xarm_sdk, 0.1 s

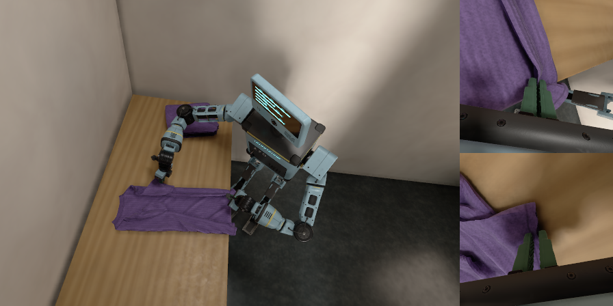R 530 -406 30, 17 -4 -98, -95 -27 -15, 10. L 331 -47 23, -20 -62 -76, -94 -10 33, 3. Base. Camera 1033 242 1436, -54 -28 -80, -63 76 16
right.set_servo_cartesian([530.1, -405.9, 30.3, -171.1, -5.0, -75.0])
right.set_gripper_position(78)
left.set_servo_cartesian([331.1, -46.9, 23.1, 156.5, -33.9, -70.2])
left.set_gripper_position(20)
base.move(0.0, 0.0, 0.0)

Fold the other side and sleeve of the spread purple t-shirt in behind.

right.set_servo_cartesian([530.3, -405.8, 30.5, -171.1, -5.1, -75.0])
right.set_gripper_position(281)
left.set_servo_cartesian([330.9, -46.9, 22.8, 156.5, -33.9, -70.3])
left.set_gripper_position(0)
base.move(-0.1, 0.0, 0.0)
